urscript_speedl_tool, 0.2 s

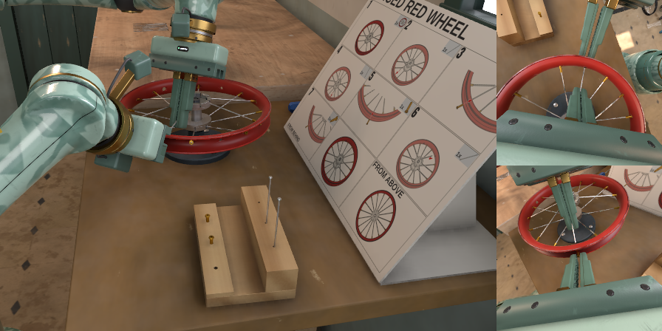R -124 339 626, 27 61 74, 94 1 -35, 5. L -97 328 702, -14 91 -38, -94 0 34, 0. Base. Camera 406, 2 50 87, 100 -3 0

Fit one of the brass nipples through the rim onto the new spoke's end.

speedl(in_tool([-0.004, 0.000, -0.003, 0.00, 0.00, 0.00]), a=5) # right
rq_move(254) # right
speedl(in_tool([0.000, 0.000, 0.000, 0.00, 0.00, 0.00]), a=5) # left
rq_move(255) # left
set_base([0.000, 0.000, 0.00])
